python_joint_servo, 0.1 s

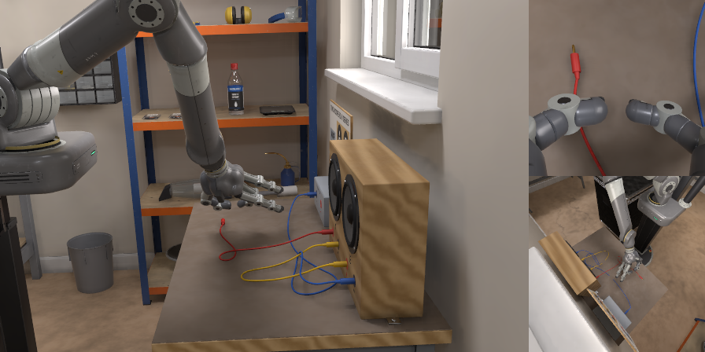R joints 32 58 45 131 -11 -11 18, 491 240 78, 22 61 -76, 97 -20 12, 16, tips 0 -21 157, 30 124 157, 0 18 160, -30 125 156. Torso joints 834. Camera 500 -1142 537, 5 96 -26, 100 -6 -3
arm.servo_j([0.563, 1.006, 0.788, 2.278, -0.195, -0.187, 0.323])
arm.gripper.move(0.016)
arm.move_thumb(0.000, -0.021, 0.157)
arm.move_index(0.030, 0.124, 0.157)
arm.move_middle(0.000, 0.018, 0.160)
arm.move_ring(-0.030, 0.125, 0.156)
torso.move(0.834)

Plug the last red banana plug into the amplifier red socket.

arm.servo_j([0.607, 1.110, 0.824, 2.244, -0.328, -0.089, 0.228])
arm.move_index(0.030, 0.125, 0.157)
arm.move_middle(0.000, 0.019, 0.159)
arm.move_ring(-0.030, 0.124, 0.157)
